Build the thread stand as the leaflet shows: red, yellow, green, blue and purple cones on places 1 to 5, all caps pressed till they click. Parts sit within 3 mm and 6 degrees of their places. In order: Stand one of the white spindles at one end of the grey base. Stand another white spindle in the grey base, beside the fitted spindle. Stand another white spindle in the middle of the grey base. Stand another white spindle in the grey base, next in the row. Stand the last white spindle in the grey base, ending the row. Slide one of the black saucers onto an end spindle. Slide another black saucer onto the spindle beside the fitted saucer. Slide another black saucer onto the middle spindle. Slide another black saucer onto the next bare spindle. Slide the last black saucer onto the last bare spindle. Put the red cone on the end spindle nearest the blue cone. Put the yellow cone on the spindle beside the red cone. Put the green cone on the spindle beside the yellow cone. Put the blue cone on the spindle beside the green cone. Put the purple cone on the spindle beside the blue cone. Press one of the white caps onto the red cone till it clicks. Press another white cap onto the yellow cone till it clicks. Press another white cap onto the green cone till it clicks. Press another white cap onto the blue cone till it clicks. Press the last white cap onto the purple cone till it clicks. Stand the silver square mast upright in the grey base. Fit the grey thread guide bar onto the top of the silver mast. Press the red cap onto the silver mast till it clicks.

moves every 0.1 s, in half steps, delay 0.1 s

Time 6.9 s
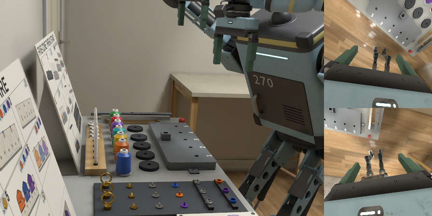C515 R527515588500600499444501583110e513486660 L549537507500600500444500583110e621495485

hold
B501502496
B504506485
B508511471
B512516457
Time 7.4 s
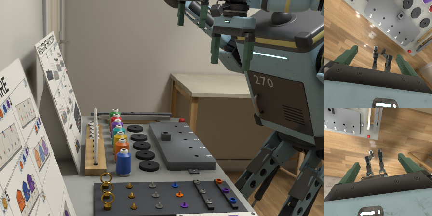C515 R526515589500600499447501585110e514486661 L546536508499600500446500584110e619495484

B516521446
B519524437
B520526431
B521527429
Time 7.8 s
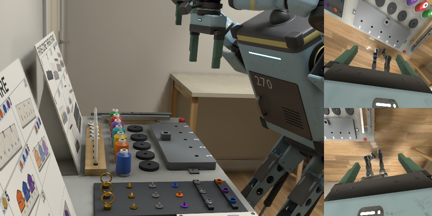C515 R522515595500600499462501593110e522486668 L527537512500600500462500592110e598495477

B521527429
B520525431
B518523437
B516520446
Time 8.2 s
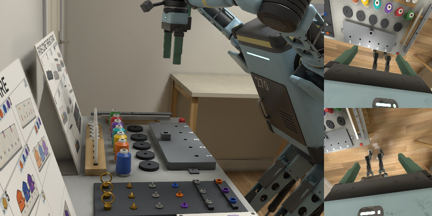C515 R518515605500600499485501599110e537486677 L504537523500600500484500599110e560495473

B512516458
B508511471
B504505486
hold
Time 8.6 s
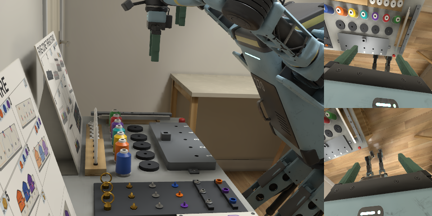C515 R517515610500600499494501600110e543486679 L495537529500600500494500600110e548495473

hold
hold
hold
L497502497500500500460
